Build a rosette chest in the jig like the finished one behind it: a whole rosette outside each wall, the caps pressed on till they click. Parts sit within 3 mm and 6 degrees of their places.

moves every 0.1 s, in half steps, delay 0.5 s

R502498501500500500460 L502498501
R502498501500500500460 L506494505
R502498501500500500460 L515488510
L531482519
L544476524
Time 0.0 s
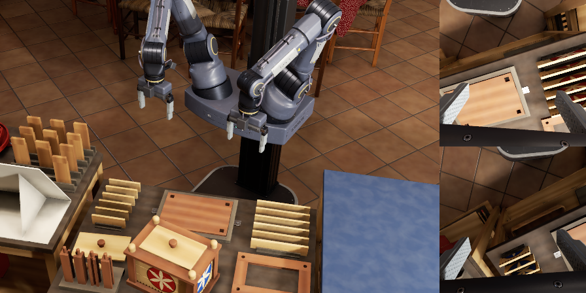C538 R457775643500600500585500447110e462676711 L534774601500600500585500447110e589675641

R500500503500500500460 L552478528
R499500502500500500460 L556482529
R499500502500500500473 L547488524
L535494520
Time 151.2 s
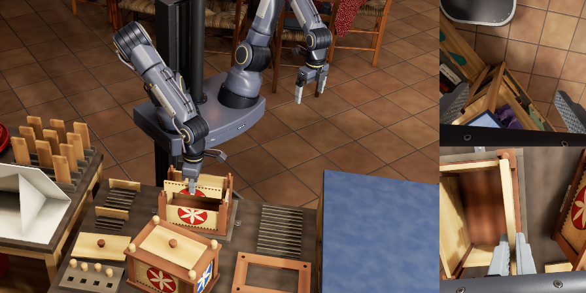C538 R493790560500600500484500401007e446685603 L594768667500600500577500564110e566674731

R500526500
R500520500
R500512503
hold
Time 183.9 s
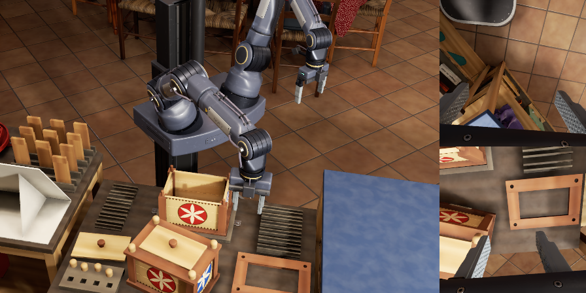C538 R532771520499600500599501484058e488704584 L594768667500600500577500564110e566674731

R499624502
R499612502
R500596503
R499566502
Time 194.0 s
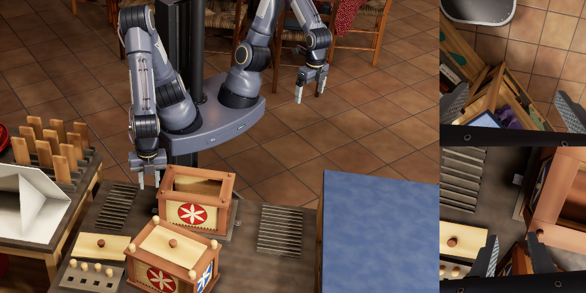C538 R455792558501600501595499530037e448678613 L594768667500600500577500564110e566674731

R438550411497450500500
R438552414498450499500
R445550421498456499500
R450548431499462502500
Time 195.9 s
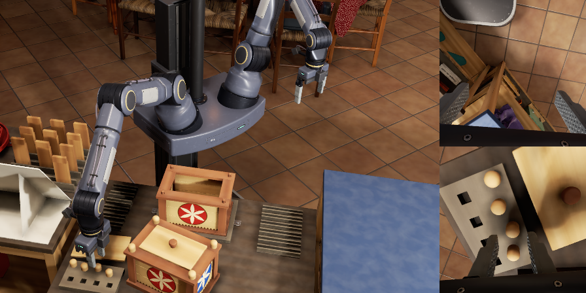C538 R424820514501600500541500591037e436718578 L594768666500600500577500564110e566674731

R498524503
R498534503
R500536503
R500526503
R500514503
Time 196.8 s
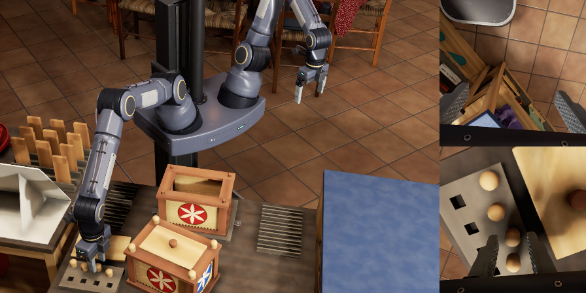C538 R423828514501600500541500591037e436723576 L594768666500600500577500564110e566674731

hold
hold
hold
hold
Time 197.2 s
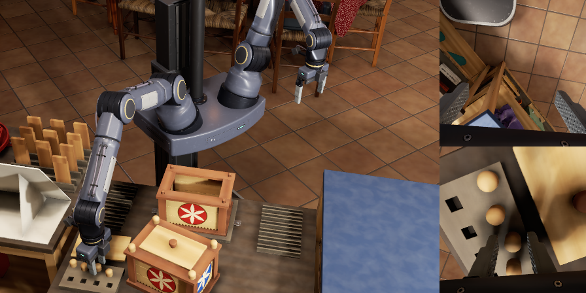C538 R423829514501600500541500591037e435724576 L594768666500600500577500564110e566674731

hold
hold
hold
R500480503
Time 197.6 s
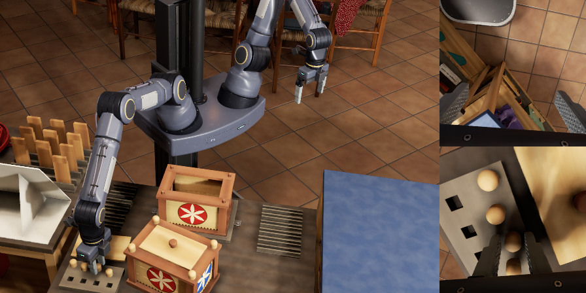C538 R423829514501600500540500591021e436724576 L594768666500600500577500564110e566674731

R500460503
R503424505
R510398510
R525382520
R544388534
R566404552
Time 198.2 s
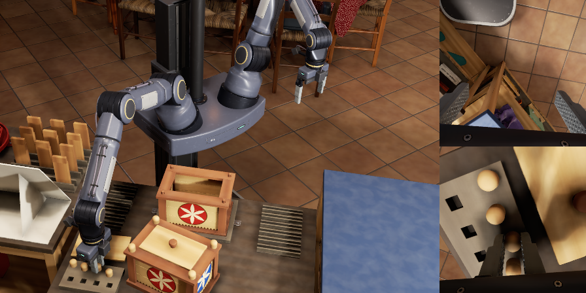C538 R423827514501600500540500591020e436722577 L594768666500600500577500564110e566674731

R582418564
R595438574
R599456578
R604472578
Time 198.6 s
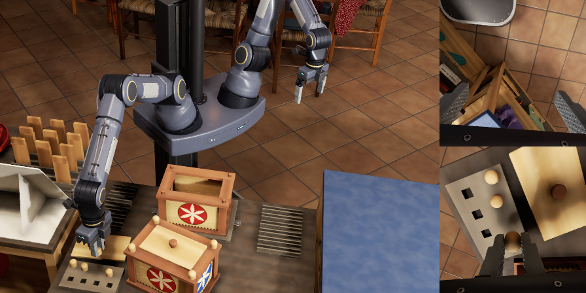C538 R427807516501600500540500591020e439706585 L594768667500600500577500564110e566674731

R605478580
R607482581
R604482581
R608482582
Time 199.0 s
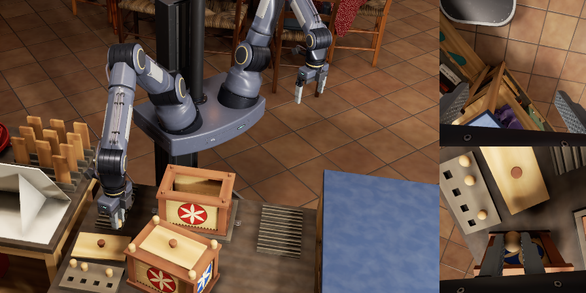C538 R445791530500600500540500591020e445689598 L594768667500600500577500564110e566674731

R605484580
R608484582
R604484581
R604486578
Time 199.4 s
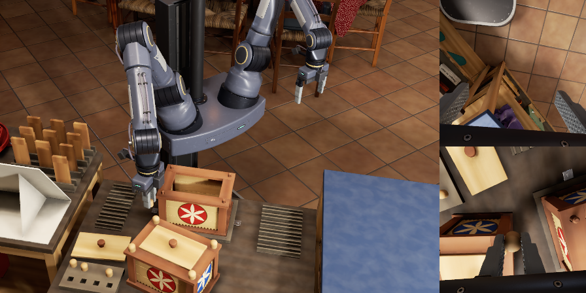C538 R467787546500600500540500591020e449681608 L594768666500600500577500564110e566674731

R604490578
R604498581
R601508579
R584526565
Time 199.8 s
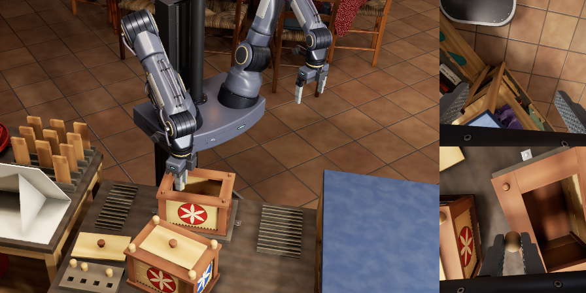C538 R489783563500600500540500591020e452678614 L594768667500600500577500564110e566674731

R558540546
R533544526
R511534509
R500518503
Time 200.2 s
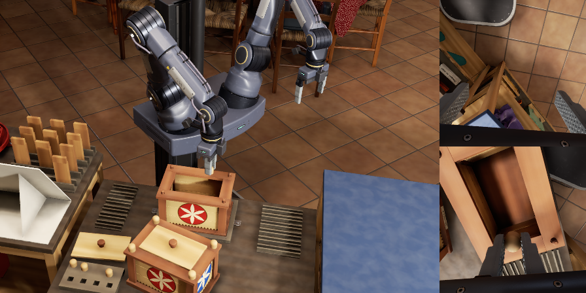C538 R511782580500600500540500592020e459677612 L594768667500600500577500564110e566674731

R497506500500500500500
hold
hold
hold
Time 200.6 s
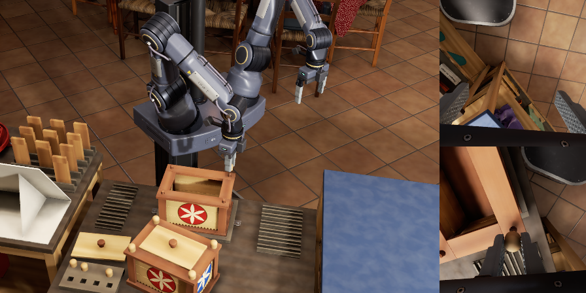C538 R523790588500600500540500591020e467680607 L594768667500600500577500564110e566674731

hold
hold
R497500500
hold
hold
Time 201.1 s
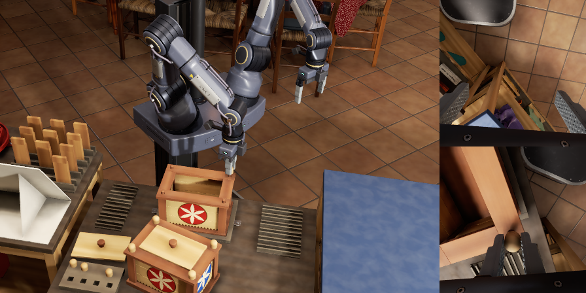C538 R522792588500600500540500591020e468680606 L594768667500600500577500564110e566674731

hold
R499500502
R498504499
R498508499
R498510499
R499510502
R499510502
R499508502
R499508502
R499508502
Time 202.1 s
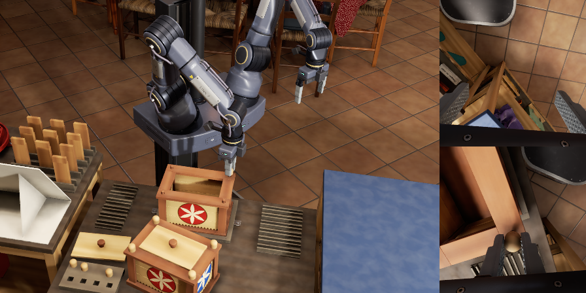C538 R522794587500600500540500592020e469681605 L594768667500600500577500564110e566674731

R499506502
hold
hold
R499500502
